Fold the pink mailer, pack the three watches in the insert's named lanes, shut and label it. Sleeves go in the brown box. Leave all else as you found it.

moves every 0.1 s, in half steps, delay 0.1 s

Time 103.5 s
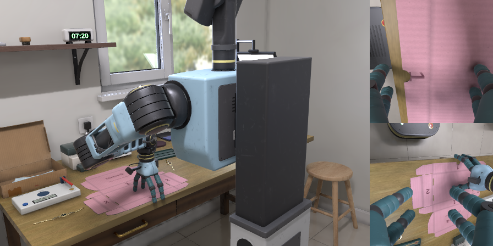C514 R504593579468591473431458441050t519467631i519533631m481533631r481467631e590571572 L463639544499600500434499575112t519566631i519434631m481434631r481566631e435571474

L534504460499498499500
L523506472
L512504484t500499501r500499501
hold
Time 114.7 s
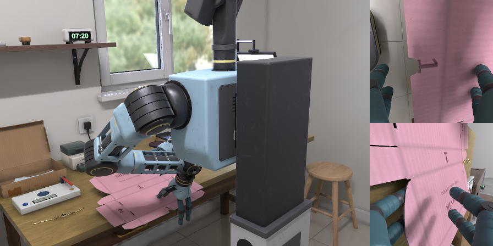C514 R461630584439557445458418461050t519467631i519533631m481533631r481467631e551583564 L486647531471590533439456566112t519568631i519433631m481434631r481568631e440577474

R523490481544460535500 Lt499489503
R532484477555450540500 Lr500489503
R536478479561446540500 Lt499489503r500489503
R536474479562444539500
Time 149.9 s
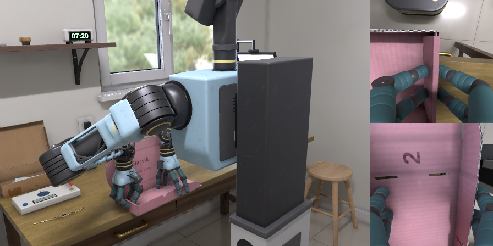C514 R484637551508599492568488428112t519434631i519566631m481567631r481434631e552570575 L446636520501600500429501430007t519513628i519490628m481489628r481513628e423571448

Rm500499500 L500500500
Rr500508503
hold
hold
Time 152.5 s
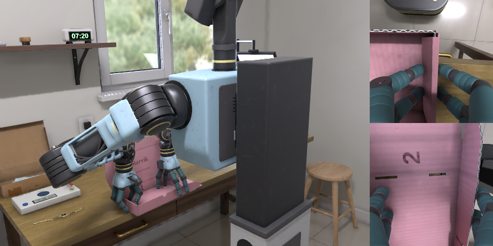C514 R484637551508599491568488428112t519434631i519566631m481566631r481434631e552570575 L446638520501600500429500430009t519512628i519486629m481486630r481511631e423572448

Lt500486493i500525485m500526484
Li500521488m500522487
Rt500506503m500499501
L503496503500502500500
hold
L503494503
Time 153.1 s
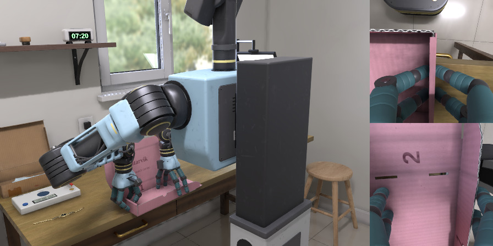C514 R484637551508599492568488427112t519434632i519566631m481566631r481434631e552570575 L445639519501600500429500429000t519509627i519492627m481492627r481509629e423572448

Rt499506502
L502494504
L502494504
hold
Rt499505501
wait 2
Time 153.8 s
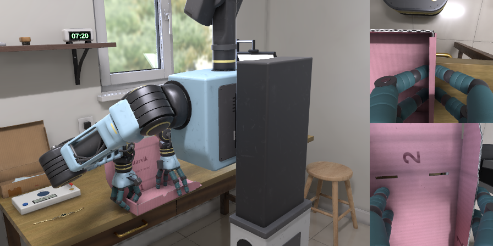C514 R484637551508599491568488428112t519434631i519566631m481566631r481434631e553570575 L445638520501600499429500430000t519509627i519492627m481492628r481509629e423572448

L503496503t500493497i500512494m500513494r500481490
L503498503t500499500i500501500m500501500r500498500
Lt500502500i500498500m500498500r500502500
L503500503t500502500i500498500m500498500r500502500
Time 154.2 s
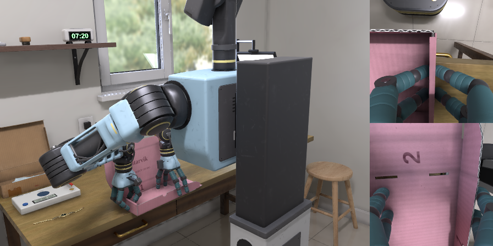C514 R484637551508599491568488428112t518434631i519566631m481566631r481434631e553570575 L445638520501600499429500430003t519510628i519491628m481491628r481510630e423572448

L503500503500500500500r500501499
Rr500508502
Lt500499499
Lr500498499
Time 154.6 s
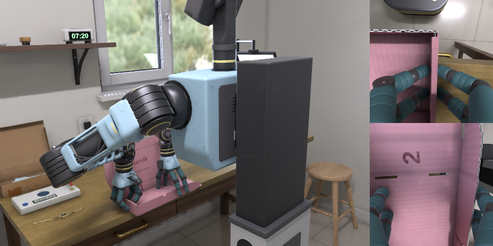C514 R484637551508599491568488428112t518434631i519566631m481566631r481434631e552570575 L446638520501600499429500430007t519513628i519490628m481490628r481513630e423572448

Rt500505502
hold
Lt500507503i500498503m500499503r500503501
Rr500508503 L501498501t500507504
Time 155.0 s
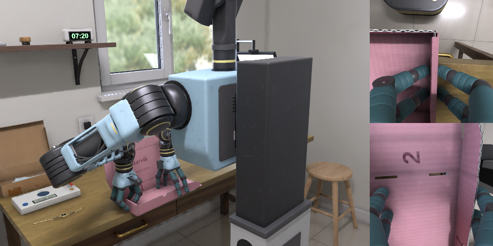C514 R484637551508599491568488428112t519434631i519566631m481566631r481434630e552570575 L446639520501600499429500430007t519513627i519490628m481490628r481513630e423572448

Rt500505503m500498500 Li500499503
L500498500t500503501i500502501m500503501
Lt500501500i500504500m500504500
Rr500507503 Li500504500m500505500
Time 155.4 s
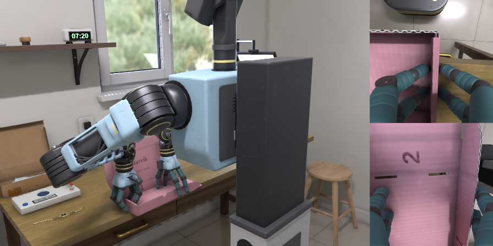C514 R484637551508599492568488428112t519434632i519566631m481565631r481435631e552570575 L446638520501600500429500430014t519520631i519490631m481491631r481515631e423572448

Rm500500501 Li500504500m500505500
Rm500501500 Li500504500m500502500
Lt500499500i500501500r500499500
Rt499505501 Lt500490497i500513493m500514492r500486494
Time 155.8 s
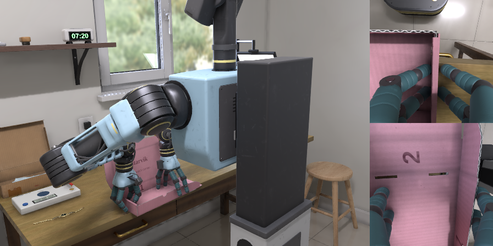C514 R484637551508599492568488428112t519434632i519566631m481566631r481435631e552570575 L446638520501600499429500430011t519520631i519493631m481493631r481516631e423572448

Lt500481492i500525484m500527483r500473486
R506518497 Lt500477489i500532476m500533475r500466479
Rr500506502 Lt500483491
Li500529478
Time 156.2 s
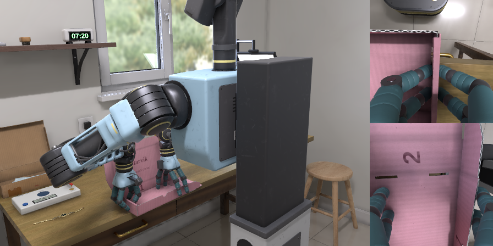C514 R484637551508599491568488428112t519434631i519566631m481566631r481435631e553570575 L446638520501600500429500430000t519512628i519496629m481496630r481512630e423572448

hold
Rr500505502
Lt500484492
hold
L499496499
hold
hold
L500496500
Rr500505502
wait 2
Rr500504502 Lt500492497i500516491m500517490r500482492
L500498500t500499500i500499500m500499500r500499500
Rt499505502 L499500499t500502500i500498500m500498500r500502500
Lt500502500i500498500m500498500r500502500
L500502500
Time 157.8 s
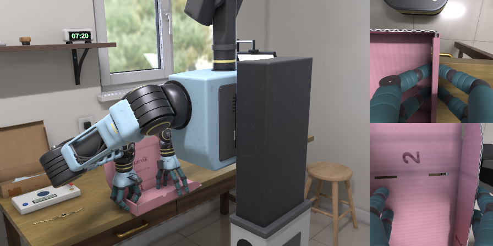C514 R484637551508599491568488428112t519434631i519566631m481566631r481434631e553570575 L446638520500600500429500430005t519514629i519493630m481493631r481514630e423572448

hold
Lt500499499
Lt500498499
Lt500498500i500500499m500501499
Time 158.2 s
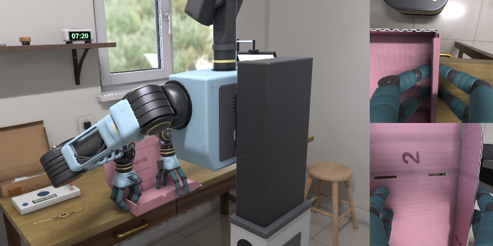C514 R484637551508599491568488428112t519433631i519566631m481566631r481434631e553570575 L446638520501600499429500430006t519515628i519493630m481492630r481515630e423572448

Lt500498500
L500500500t500506503i500497501m500498501r500497501
Rt499506503
L500498500i500497502
Lt500496499i500505498m500506497r500494497
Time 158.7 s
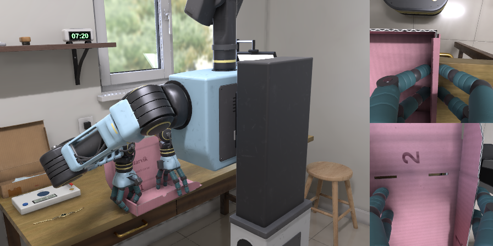C514 R484637551508599491568488428112t519433631i519566631m481566631r481434631e553570575 L446638520501600499429500430011t519518630i519491630m481491631r481514631e423572448

Lt500485494i500519490m500520489r500481490
Lt500477489i500531480m500531479r500469481
Lt500480490i500530479m500531478r500468479
Rt499506501r500504501 Lt500483492i500528480r500468479
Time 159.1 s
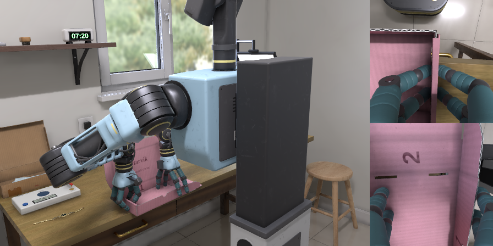C514 R484637551508599491568488428112t519434632i519566631m481566631r481434631e552570575 L446638520501600499429500430001t519512628i519495629m481495629r481511630e423572448

hold
hold
Rt499506502
hold
L500496500
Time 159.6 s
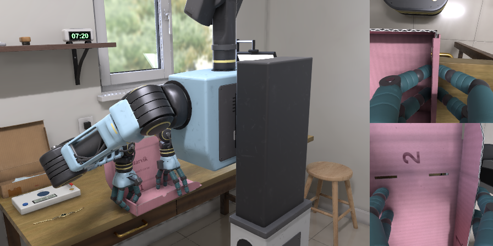C514 R484637551508599491568488428112t519434631i519566631m481566631r481434631e553570575 L446638520501600499429500430000t519512628i519495629m481495629r481511630e423572448

hold
Rm500499501
L500496500
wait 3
Rt499507503r500504502
L500494500
Rm500498500
hold
hold
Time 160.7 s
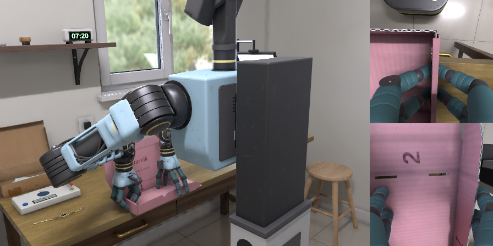C514 R484637551508599491568488428112t519434631i519566631m481567631r481434631e553570575 L446638520501600499429500430000t519512628i519495629m481495629r481511630e423572448

Lt500487494i500522486m500523485r500474485
Rm500498501 L501498499t500496498i500508496m500508496r500491496
L501500499t500501500i500499500m500499500r500501500
Lt500503500i500497500m500497500r500503500
L500500500
hold
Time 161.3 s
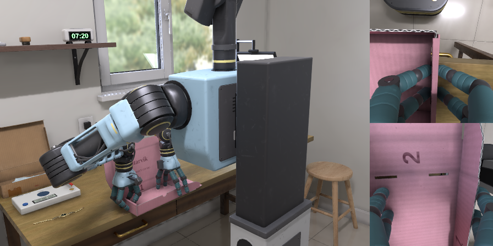C514 R484637551508599491568488428112t519434631i519566631m481566631r481434631e553570575 L446638520501600499429500430005t519514629i519493629m481493630r481514630e423572448

Rm500499501
Lt500497500
hold
Lt500497500
Rm500498500
Lt500497500
L500504500t500497499m500501500
Li500501500
hold
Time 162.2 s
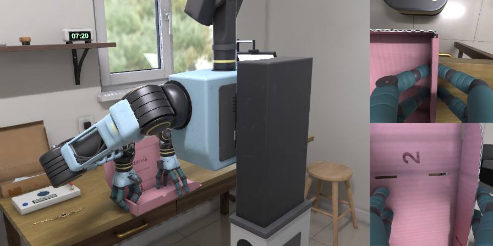C514 R484637551508599491568488428112t519434631i519566631m481566631r481434631e552570575 L446638520501600499429500430005t519513629i519492629m481491630r481514630e423572448

Lt500497499m500501499
Li500502499
Lm500501499
hold
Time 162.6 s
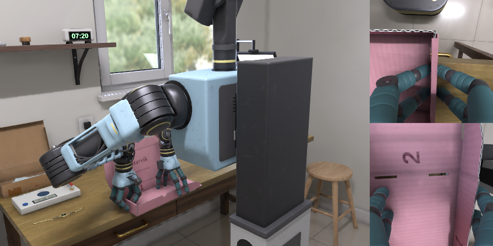C514 R484637551508599491568488428112t519434631i519566631m481566631r481434631e552570575 L446638520501600499429500430004t519512628i519492629m481492629r481514630e423572448

Lt500504501i500490501m500490501r500505501
Lt500507501i500486501m500486501r500506500
Rr500503501 Lt500509502i500485502r500506501
Lt500507502i500492501m500493501
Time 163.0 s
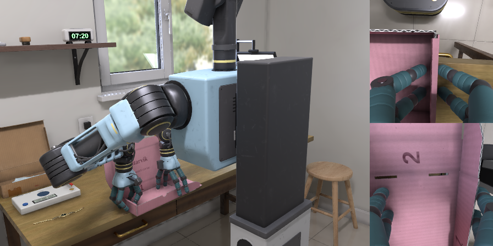C514 R484637551508599491568488428112t518434631i519566631m481566631r481434631e552570575 L446638520501600499429500430017t519516629i519483630m481483630r481518631e423572448

Rm500500501 Li500497501
Rr500503502
Lr500501500
hold
hold
